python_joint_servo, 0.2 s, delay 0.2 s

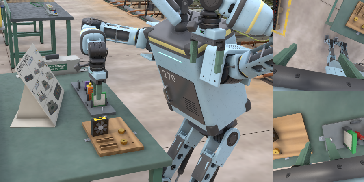R joints 123 45 -99 122 -85 85 -97, 410 -176 118, 0 -1 -100, -13 -99 1, 38. L joints 30 118 35 116 -44 110 -138, 282 368 401, 0 0 -100, 0 -100 0, 110. Torso joints 437. Base. Camera 1077 1249 754, -49 -79 -36, -86 51 4
right.servo_j([2.147, 0.782, -1.723, 2.124, -1.481, 1.488, -1.686])
right.gripper.move(0.038)
left.servo_j([0.522, 2.057, 0.613, 2.018, -0.765, 1.925, -2.417])
left.gripper.move(0.110)
torso.move(0.437)
base.move(0.000, 0.000, 0.000)

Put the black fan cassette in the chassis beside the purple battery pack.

right.servo_j([2.116, 0.498, -1.694, 1.889, -1.466, 1.482, -1.656])
left.servo_j([0.520, 2.055, 0.611, 2.022, -0.767, 1.922, -2.416])
torso.move(0.439)
